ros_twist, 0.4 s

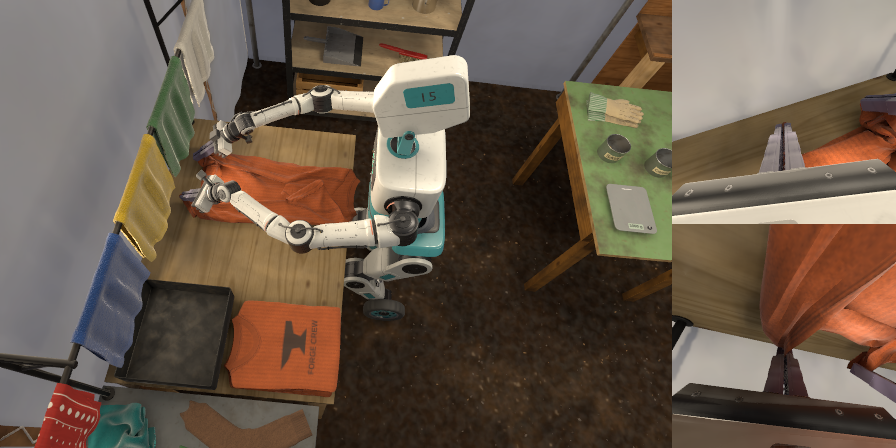R 804 -100 862, 76 21 -62, -25 97 2, 3. L 807 77 862, 76 -20 -61, -23 -97 2, 4. Base. Camera 264 866 2304, -1 -46 -89, -99 -9 6

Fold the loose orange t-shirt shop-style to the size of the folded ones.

right_twist: {linear: {x: 0.010, y: 0.030, z: -0.044}, angular: {x: 0.00, y: -0.02, z: 0.00}}
right_gripper: {position: 0.001}
left_twist: {linear: {x: 0.008, y: -0.030, z: -0.046}, angular: {x: 0.02, y: -0.05, z: 0.04}}
left_gripper: {position: 0.006}
cmd_vel: {linear: {x: 0.000, y: 0.000}, angular: {z: 0.000}}
